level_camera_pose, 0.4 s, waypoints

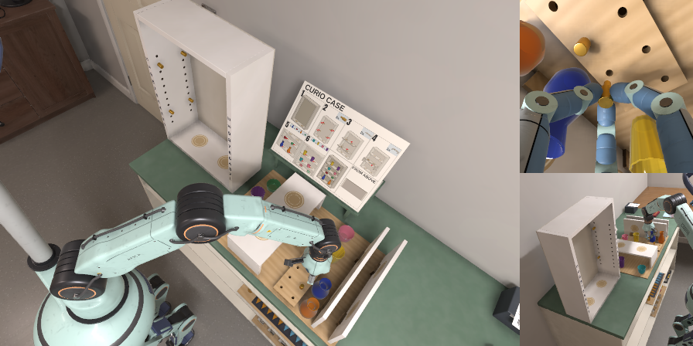R 240 993 303, 8 99 -8, 35 5 94, 8, tips 0 -13 146, 11 6 146, -9 5 147. Base. Camera 1071, 5 82 57, 100 -7 0
R560748326508599492535505594008t500500500i500500500m500500500 B500500500

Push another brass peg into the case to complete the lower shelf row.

R552732325502599488527511596009t500519489i476485482m523486482
